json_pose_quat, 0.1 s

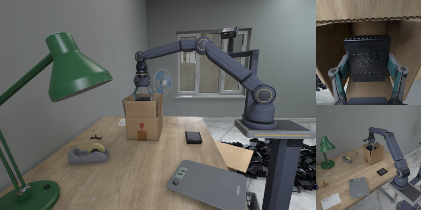R 645 -107 1074, 0 0 -100, 100 -4 0, 75. Camera 475 722 1261, 11 -96 -24, -99 -10 -3
{"arm": {"position": [0.645, -0.107, 1.074], "rotation": [0.001, 0.720, 0.694, -0.001], "gripper": 0.075}}

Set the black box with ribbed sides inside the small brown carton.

{"arm": {"position": [0.644, -0.108, 1.018], "rotation": [0.001, 0.721, 0.693, 0.000], "gripper": 0.065}}
